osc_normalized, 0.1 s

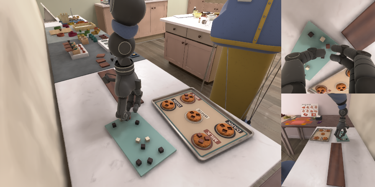R 870 -187 818, 0 0 -100, -93 -36 0, 12, tips 0 -18 158, 15 17 160, -15 16 160. Camera 1164 145 1219, -60 -55 -58, -66 75 -5

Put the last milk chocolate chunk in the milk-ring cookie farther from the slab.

[0.003, 0.004, -0.016, 0.001, 0.002, -0.027, 0.84, 0.000, 0.000, 0.000, 0.000, 0.000, 0.000, 0.000, 0.000, 0.000]
